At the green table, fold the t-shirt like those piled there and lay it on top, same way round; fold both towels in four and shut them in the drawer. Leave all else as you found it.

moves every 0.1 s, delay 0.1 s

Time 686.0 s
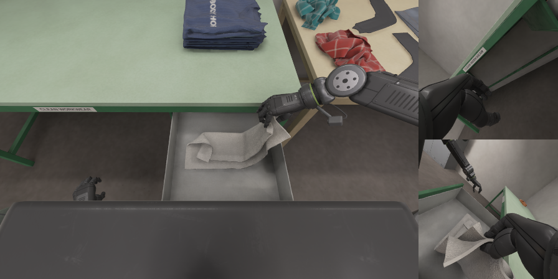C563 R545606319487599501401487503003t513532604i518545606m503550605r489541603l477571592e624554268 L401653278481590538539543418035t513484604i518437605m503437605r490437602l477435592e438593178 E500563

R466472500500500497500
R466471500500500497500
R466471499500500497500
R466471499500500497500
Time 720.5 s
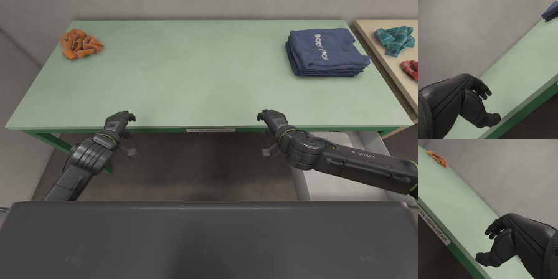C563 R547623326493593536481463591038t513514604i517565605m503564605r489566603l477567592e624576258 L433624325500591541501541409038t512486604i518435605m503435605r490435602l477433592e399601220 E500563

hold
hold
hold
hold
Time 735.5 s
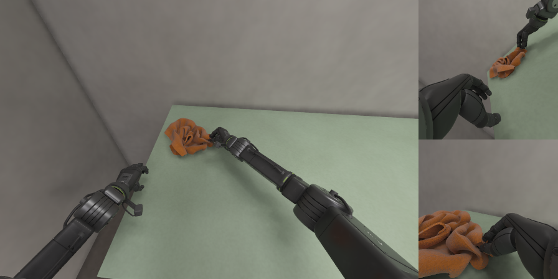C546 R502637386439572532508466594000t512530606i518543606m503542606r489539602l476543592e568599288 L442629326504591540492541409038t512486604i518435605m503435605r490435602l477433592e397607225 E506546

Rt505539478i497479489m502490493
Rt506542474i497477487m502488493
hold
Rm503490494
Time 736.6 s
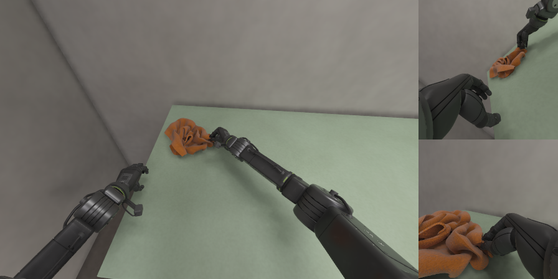C546 R502637386439572532508466594000t513535605i519542606m502541605r489538602l477540592e568599288 L442629326504591540492541409038t512486604i518435605m503435605r490435602l477433592e397607225 E506546

R506487498
R507486497
R507485498
R507485497e512492503
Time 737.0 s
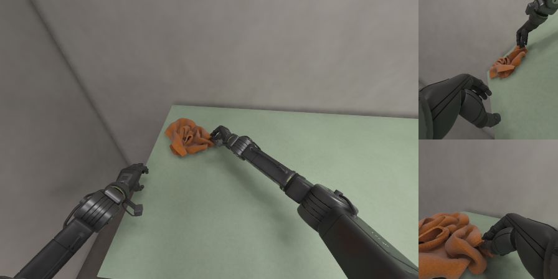C546 R504634385439572532509466594000t513535605i519543606m504542606r489538602l477540592e570599288 L442629326504591540492541409038t512486604i518435605m503435605r490435602l477433592e397607225 E506546

R507485498
R507485497
R507485498
R507485498
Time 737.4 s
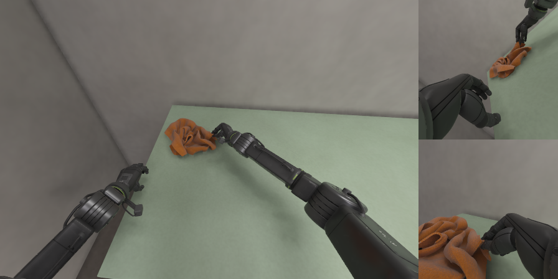C546 R505630385439572532508466594000t513535605i519543606m504542606r489538602l477540592e574597289 L442629326504591540492541409038t512486604i518435605m503435605r490435602l477433592e397607225 E506546

R504489498
hold
R501497498
hold
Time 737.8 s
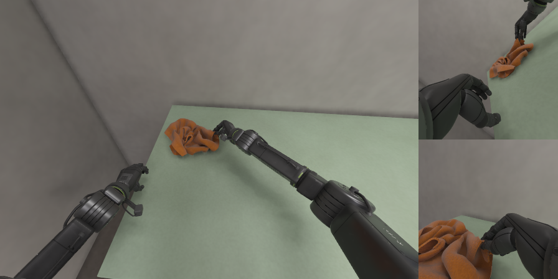C546 R507626385439572532508466594000t513535605i519543606m504542606r489538602l477540592e577595289 L442629326504591540492541409038t512486604i518435605m503435605r490435602l477433592e397607225 E506546

hold
hold
R504492496501500500500
R508484492502500500500
R511478489503500499500
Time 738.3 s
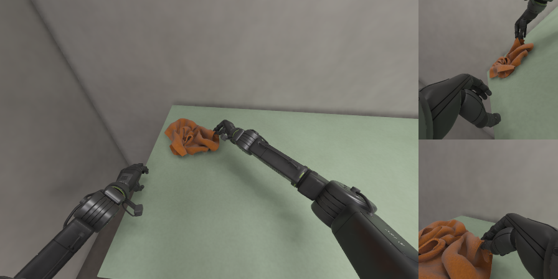C546 R508625384439572532508465593000t513535605i519543606m504542606r489538602l477540592e577595288 L442629326504591540492541409038t512486604i518435605m503435605r490435602l477433592e397607224 E506546

R513476488503500499500
R513476487503500499500
R513476487503501499500
R514475487503501498500
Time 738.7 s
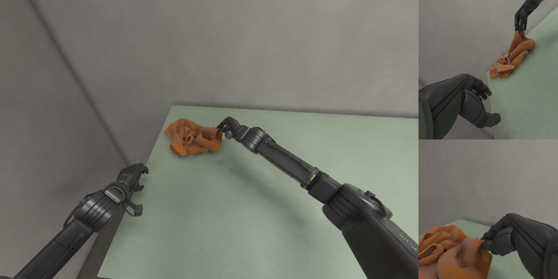C546 R511618381440572535508463592000t513535605i519543606m504542606r489538602l477540592e583595286 L442629326504591540492541409038t512486604i518435605m503435605r490435602l477433592e397607225 E506546

R514475487503500498500
R514475486503500498500
R515475486504500499500e521491493
R515475485504501499500
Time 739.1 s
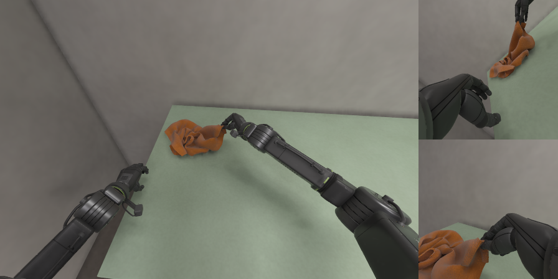C546 R515611377442572537508459591000t513535605i519543606m504542606r489538602l477540592e589594284 L442629326504591540491541409038t512486604i518435605m503435605r490435602l477433592e397607225 E506546

R516475485504501498500
R516474485504501498500
R517475485504501497500
R517475484505501497500
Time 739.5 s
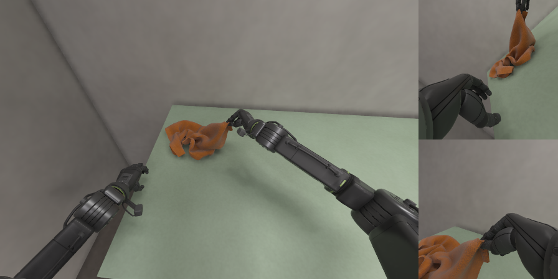C546 R520603373443571541508455589000t513535605i519543606m504542606r489538602l477540592e595591281 L442629326504591540491541409038t512486604i518435605m503435605r490435602l477433592e397607225 E506546

R518475484505501497500
R518474483505501498500
R519474483504501498500
R519474483504501497500
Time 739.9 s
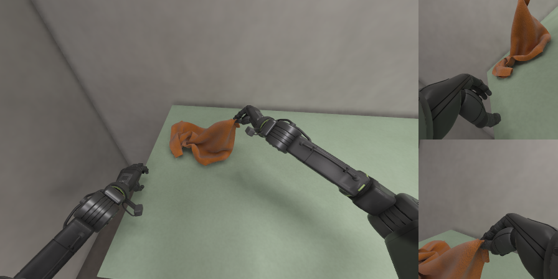C546 R526595368446571546508451587000t513536605i519543606m504542606r489538602l477540592e601589277 L442629326504591540491541409038t512486604i518435605m503435605r490435602l477433592e397607225 E506546

R519474483504501497500
R519475482504501497500
R520474481505501497500
R521474481505501497500
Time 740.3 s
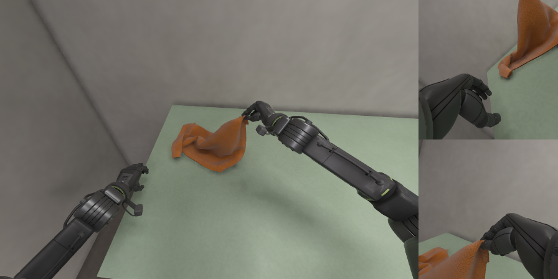C546 R532587363449571549508447584000t513536605i519543606m504542606r489538602l477540592e607585273 L442629326504591540491541409038t512486604i518435605m503435605r490435602l477433592e397607225 E506546

R520475482504501498500
R515482487503501498500
Re508491494
R503496496
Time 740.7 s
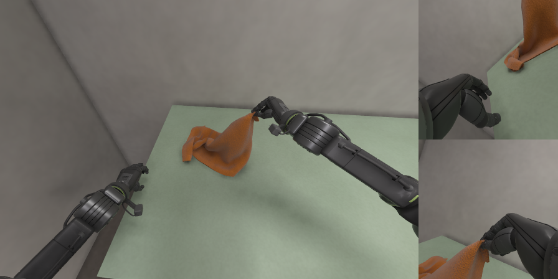C546 R538580359452570553507443582000t513536605i519543606m504542606r489538602l477540592e613582269 L442629326504591540491541409038t512486604i518435605m503435605r490435602l477433592e396607225 E506546

hold
hold
hold
hold
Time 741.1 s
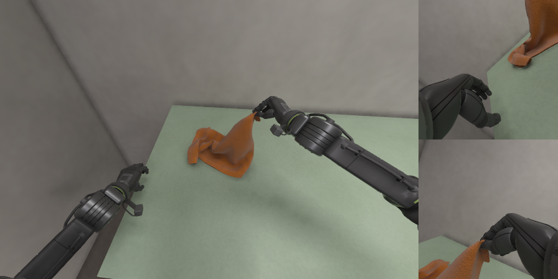C546 R538580358452570553507443582000t513536605i519543606m504542606r489538602l477540592e614580268 L442629326504591540491541409038t512486604i518435605m503435605r490435602l477433592e397607225 E506546

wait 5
R499489495502500500500
R498479491504501499500
R497471488506501498500
R497468487507501498500
R497468487507501498500
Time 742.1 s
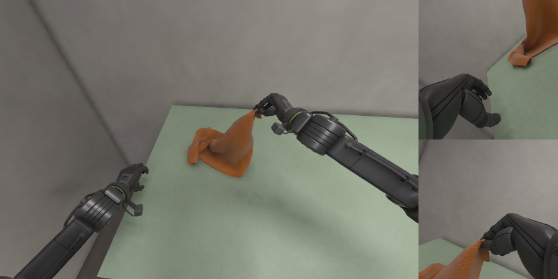C546 R538575357453568556507440580000t513536605i519543606m504542606r489538602l477540592e614579268 L442629326504591540491541409038t512486604i518435605m503435605r490435602l477433592e397607225 E506546

R497467487507501498500
R497467486507501498500
R497468486507501498500e501489504
R497468486507502498500e502489504
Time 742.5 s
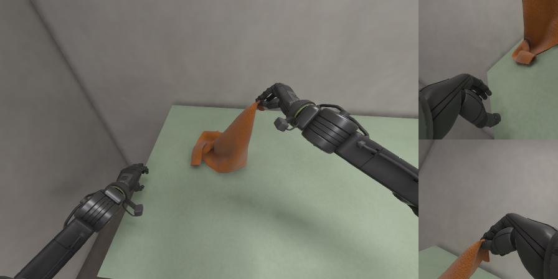C546 R537565353455565561507434575000t513536605i519543606m504542606r489538602l477540592e615577269 L442629326504591540491541409038t512486604i518435605m503435605r490435602l477433592e397607225 E506546

R497468486507502498500
R498469486507502498500
R498469486507501497500
R498469486507501497500
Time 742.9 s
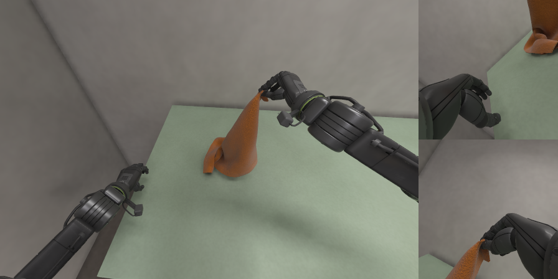C546 R537555349458561567507429570000t513536605i519543606m504542606r489538602l477540592e615574270 L442629326504591540491541409038t512486604i518435605m503435605r490435602l477433592e397607225 E506546

R498469487507501498500
R498470487507501498500
R498470486507502498500
R499470486506502498500
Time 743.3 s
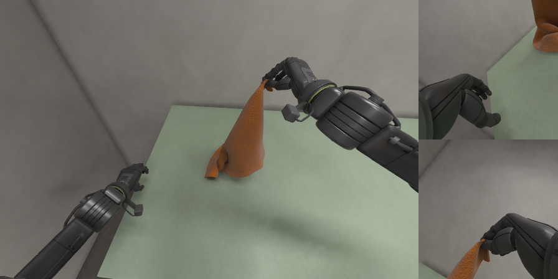C546 R536546346460557572506424564000t513536605i519543606m504542606r489538602l477540592e615571272 L442629326504591540491541409038t512486604i518435605m503435605r490435602l477433592e397607225 E506546

R499470486506502498500e501486505
R499470486506501498500
R499471486507501498500
R498471486507501499500
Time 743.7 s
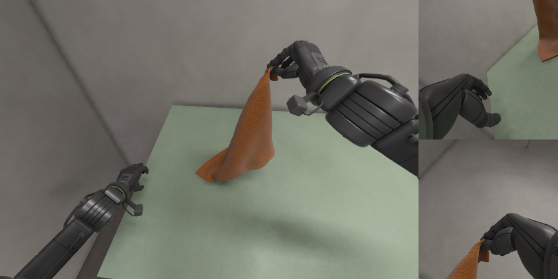C546 R536536342463554576505420559000t513536605i519543606m504542606r489538602l477540592e615567273 L442629326504591540491541409038t512486604i518435605m503435605r490435602l477433592e397607225 E506546

R498471487507502499500
R498472487507502498500
R499473487506502498500
R499480490
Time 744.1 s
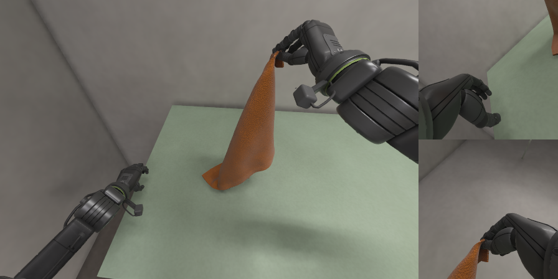C546 R535527338465548580505415553000t513536604i519543606m504542606r489538602l477540592e614563275 L442629326504591540491541409038t512486604i518435605m503435605r490435602l477433592e397607225 E506546

hold
R500495496502500500500
R500498498501500500500
hold
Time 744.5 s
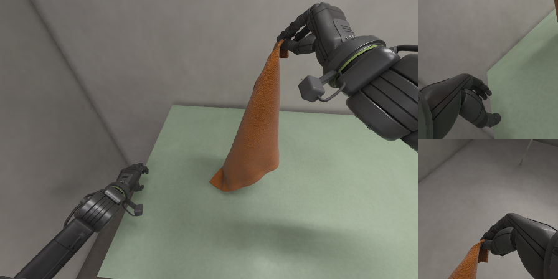C546 R535522336467546582504414550000t513536604i519543606m504542606r489538602l477540592e614561277 L442629326504591540492541409038t512486604i518435605m503435605r490435602l477433592e397607225 E506546

hold
hold
hold
hold
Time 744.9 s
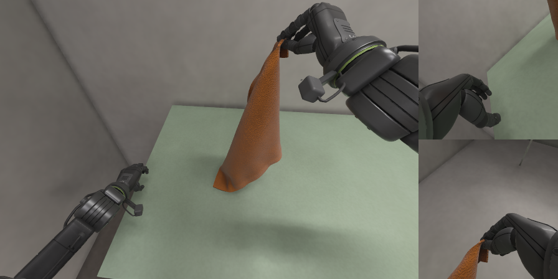C546 R535522336467546582504413550000t513536604i519543606m504542606r489538602l477540592e614561277 L442629326504591540491541409038t512486604i518435605m503435605r490435602l477433592e397607225 E506546

hold
hold
hold
hold
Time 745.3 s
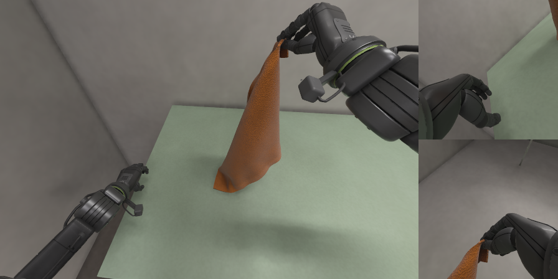C546 R535522336467546582504413550000t513536604i519543606m504542606r489538602l477540592e614561277 L442629326504591540491541409038t512486604i518435605m503435605r490435602l477433592e397607225 E506546

hold
hold
hold
hold
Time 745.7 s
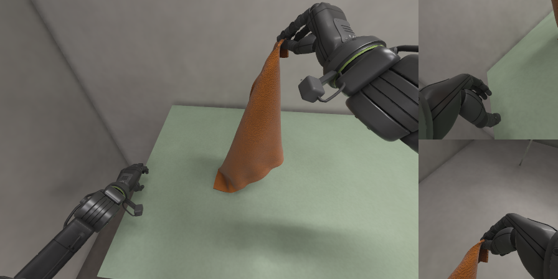C546 R535522336467546582504413550000t513536604i519543606m504542606r489538602l477540592e614561277 L442629326504591540491541409038t512486604i518435605m503435605r490435602l477433592e397607225 E506546

hold
hold
hold
hold
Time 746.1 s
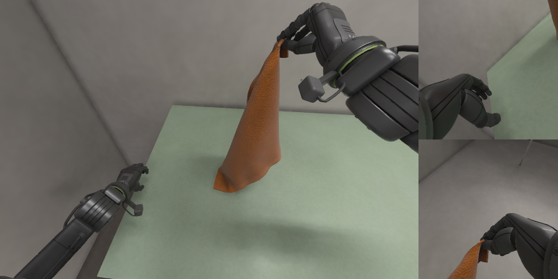C546 R535522336467546582504413550000t513536604i519543606m504542606r489538602l477540592e614561277 L442629326504591540491541409038t512486604i518435605m503435605r490435602l477433592e397607225 E506546

hold
hold
hold
hold
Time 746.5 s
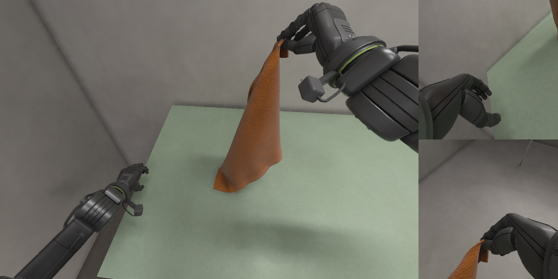C546 R535522336467546582504413550000t513536604i519543606m504542606r489538602l477540592e614561277 L442629326504591540491541409038t512486604i518435605m503435605r490435602l477433592e397607225 E506546

hold
hold
hold
hold
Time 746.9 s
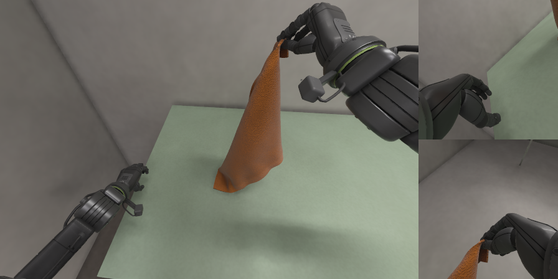C546 R535522336467546582504413550000t513536604i519543606m504542606r489538602l477540592e614561277 L442629326504591540491541409038t512486604i518435605m503435605r490435602l477433592e397607225 E506546

hold
hold
hold
hold
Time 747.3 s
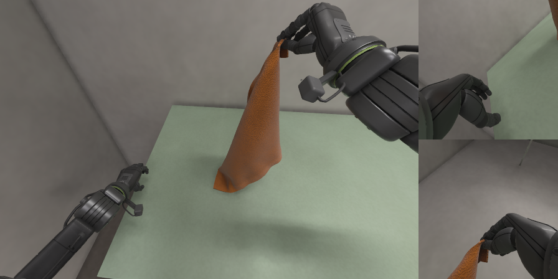C546 R535522336467546582504413550000t513536604i519543606m504542606r489538602l477540592e614561277 L442629326504591540491541409038t512486604i518435605m503435605r490435602l477433592e397607225 E506546

hold
hold
hold
hold
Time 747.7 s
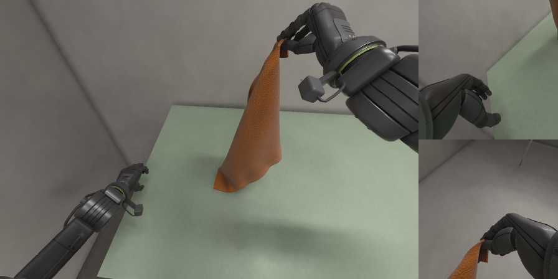C546 R535522336467546582504413550000t513536604i519543606m504542606r489538602l477540592e614561277 L442629326504591540491541409038t512486604i518435605m503435605r490435602l477433592e397607225 E506546

hold
hold
hold
hold
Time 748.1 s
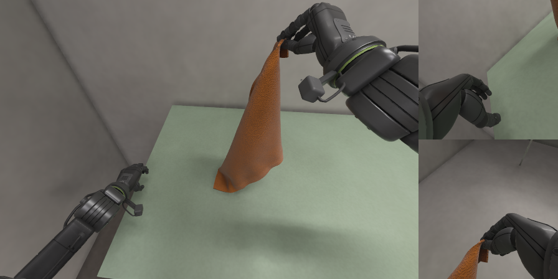C546 R535522336467546582504413550000t513536604i519543606m504542606r489538602l477540592e614561277 L442629326504591540491541409038t512486604i518435605m503435605r490435602l477433592e397607225 E506546

hold
hold
hold
hold
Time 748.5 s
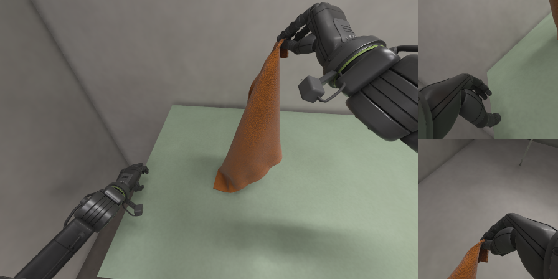C546 R535522336467546582504413550000t513536604i519543606m504542606r489538602l477540592e614561277 L442629326504591540491541409038t512486604i518435605m503435605r490435602l477433592e397607225 E506546

hold
hold
hold
hold
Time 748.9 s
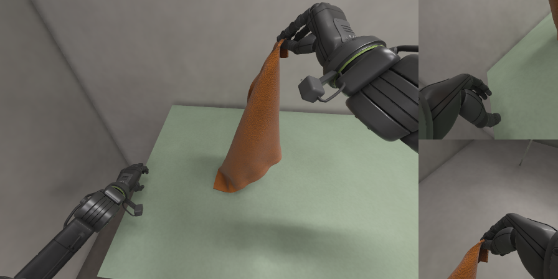C546 R535522336467546582504413550000t513536604i519543606m504542606r489538602l477540592e614561277 L442629326504591540491541409038t512486604i518435605m503435605r490435602l477433592e397607225 E506546

hold
hold
hold
hold
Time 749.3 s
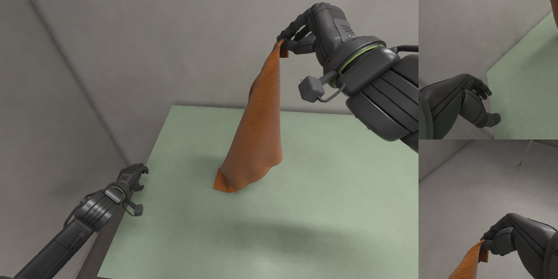C546 R535522336467546582504413550000t513536604i519543606m504542606r489538602l477540592e614561277 L442629326504591540491541409038t512486604i518435605m503435605r490435602l477433592e397607225 E506546

hold
R499497499500496499500
R498495499499491498500
R497494499498488497500
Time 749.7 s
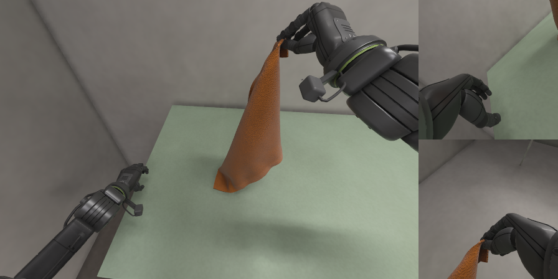C546 R535522336465546582503413550000t513536604i519543606m504542606r489538602l477540592e614561276 L442629326504591540492541409038t512486604i518435605m503435605r490435602l477433592e397607225 E506546

R497493499498486497500
R498493499498485497500
R497493498498485497500e510490487
R498493498498485497500t505537476
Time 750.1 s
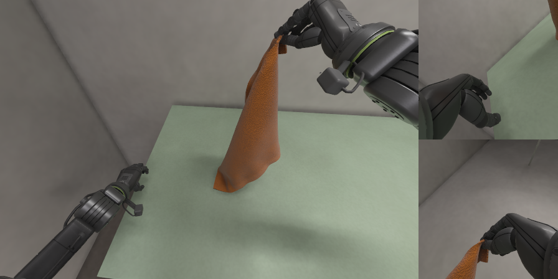C546 R534521336455549575492415552000t513536604i519543606m504542606r489538602l477540592e616559273 L442629326504591540491541409038t512486604i518435605m503435605r490435602l477433592e397607225 E506546

R497493498498485497500
R498493498498485498500
R498493499498485498500
R498494499498486497500
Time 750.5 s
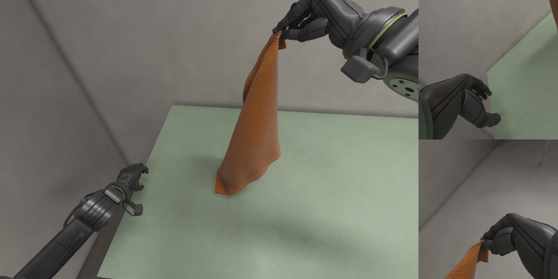C546 R532519336446553565481417552000t513536604i519543606m504542606r489538602l477540592e619556270 L442629326504591540491541409038t512486604i518435605m503435605r490435602l477433592e396607225 E506546

R498494498499485497500
R498494498499485497500
R498494498500485497500
R498494498500485497500
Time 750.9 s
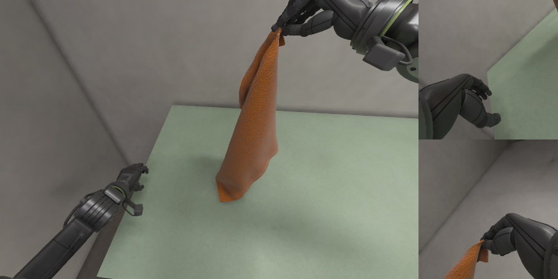C546 R531517335438556555470418549000t513536604i519543606m504542606r489538602l477540592e620553268 L442629326504591540491541409038t512486604i518435605m503435605r490435602l477433592e396607225 E506546

R498495498500485497500
R498495498500485497500
R498495498501485497500
R498495497501485496500
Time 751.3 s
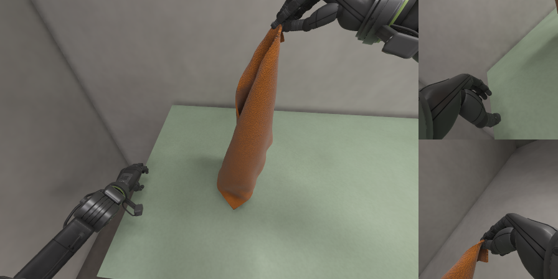C546 R531516335432558545460420544000t513537604i519543606m504542606r489538602l477540592e619552269 L442629326504591540491541409038t512486604i518435605m503435605r490435602l477433592e396607225 E506546

R498495497501485496500
R497496496501485496500
R497496497500485497500
R498496496500485497500
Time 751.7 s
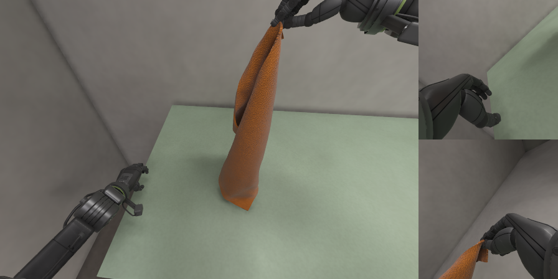C546 R530515334428561534450421536000t513537604i519543606m504542606r489538602l477540592e616554274 L442629326504591540491541409038t512486604i518435605m503435605r490435602l477433592e396607225 E506546

R498496497500485496500
R498496497501485496500
R498496496501485496500
R498497496501485496500e486497516
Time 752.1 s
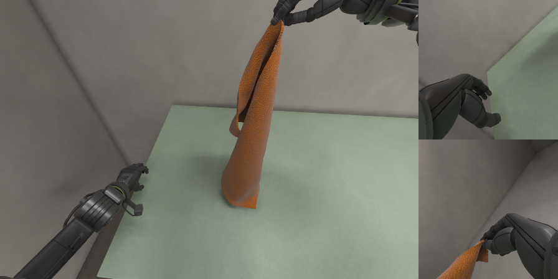C546 R529514333426564522442423527000t513537604i519543606m504542606r489538602l477540592e612555279 L442629326504591540491541409038t512486604i518435605m503435605r490435602l477433592e396607225 E506546

R498497496500485496500
R499497497500489497500
hold
hold
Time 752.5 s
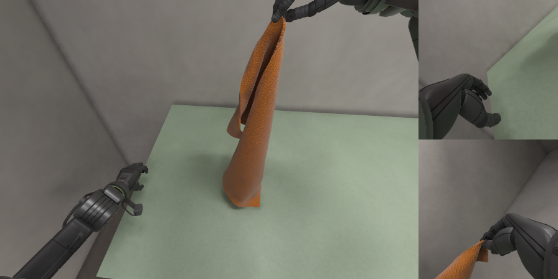C546 R529513332426567512436426518000t513537604i519542606m504542606r489538602l477540592e608554284 L442628326504591540492541409038t512486604i518435605m503435605r490435602l477433592e396607225 E506546

hold
hold
hold
hold
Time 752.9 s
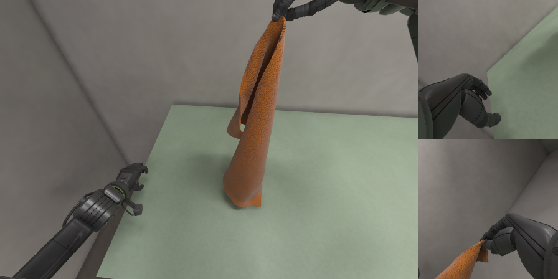C546 R529512332426567511435426517000t513537604i519542606m504542606r489538602l477540592e607554284 L442628326504591540491541409038t512486604i518435605m503435605r490435602l477433592e396607225 E506546

hold
hold
hold
hold
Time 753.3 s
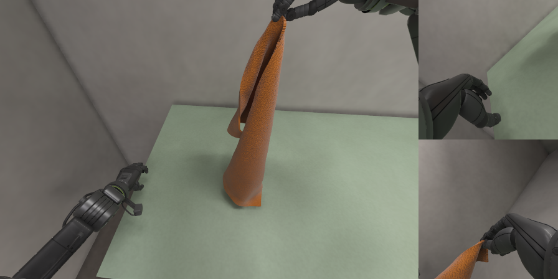C546 R529512332426567511435426518000t513537604i519542606m504542606r489538602l477540592e607554284 L442628326504591540491541409038t512486604i518435605m503435605r490435602l477433592e396607225 E506546

hold
hold
hold
hold
hold
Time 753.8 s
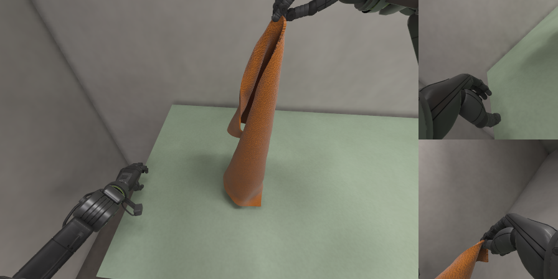C546 R529512332426567511435426518000t513537604i519542606m504542606r489538602l477540592e607554284 L442628326504591540491541409038t512486604i518435605m503435605r490435602l477433592e396607225 E506546

hold
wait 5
L503495508499506496500
L506489516498511491500
L508485523497516488500
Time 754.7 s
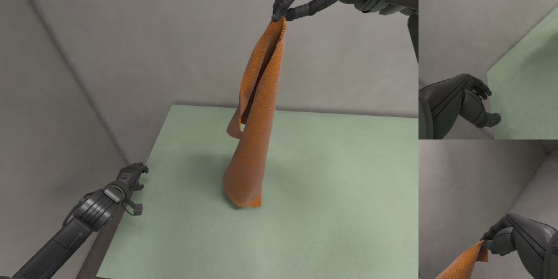C546 R529512332426567511435426518000t513537604i519542606m504542606r489538602l477540592e607554284 L442628327505591540491540409038t512486604i518435605m503435605r490435602l477433592e396606226 E506546

L509484525497517486500
L510484525497518485500
L511485524497518485500
L511487522497519485500
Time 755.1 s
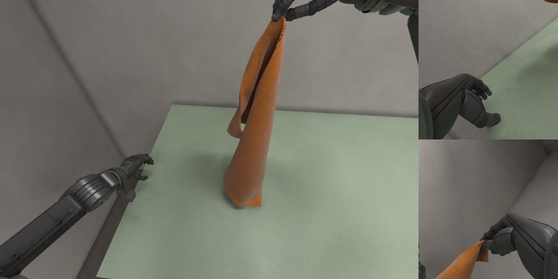C546 R529512332427567511435426518000t513537604i519542606m504542606r489538602l477540592e608554284 L446624334524591534480539410038t513486604i518435605m503435605r490435602l477433592e386597237 E506546

L510489521496518485500
L509491520495516487500
L507492520494514489500e494463541
L507493520494513491500e503482535
